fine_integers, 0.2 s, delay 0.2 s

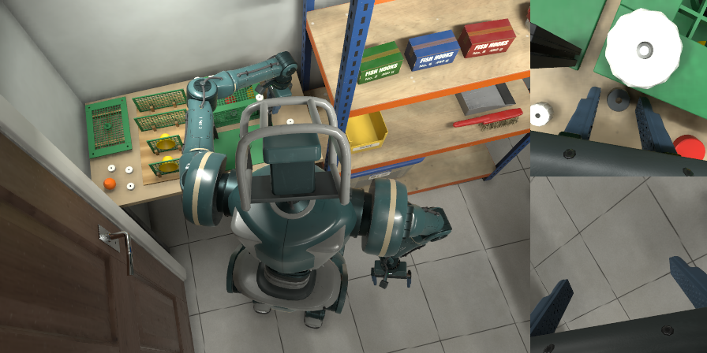R 56 -375 435, -29 -25 -92, -7 97 -24, 110. L 518 152 822, -15 21 -97, 83 56 -1, 41. Base. Camera -313 -57 2205, 37 12 -92, 19 -98 -5
5580,-37550,43484,432,-28149,3586,11000,51761,15171,82221,-13604,-25637,-1716,4108,0,0,0

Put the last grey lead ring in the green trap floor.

5577,-37545,43485,432,-28150,3586,11000,51801,15199,81673,-13606,-25701,-1878,2108,-23,1,1
